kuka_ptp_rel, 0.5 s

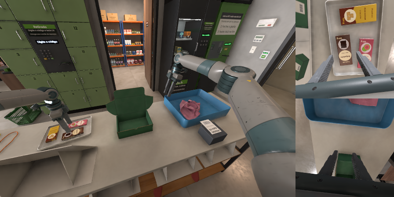R joints 100 31 -100 51 116 -91 -76, 762 -277 224, -8 28 -96, -99 -12 4, 46. L joints 105 48 -124 79 105 -70 134, 678 436 86, 0 0 -100, 95 33 0, 75. Torso joints 695. Base. Camera 144 -15 619, 82 -14 -56, -17 -99 0

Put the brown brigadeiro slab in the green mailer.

R: PTP_REL {A1 -0.02, A2 -0.06, A3 0.00, A4 -0.12, A5 0.00, A6 -0.03, A7 -0.05}
L: PTP_REL {A1 -3.66, A2 -0.53, A3 0.13, A4 -1.02, A5 -1.14, A6 3.01, A7 -1.01}
L: GRIP(69.8)
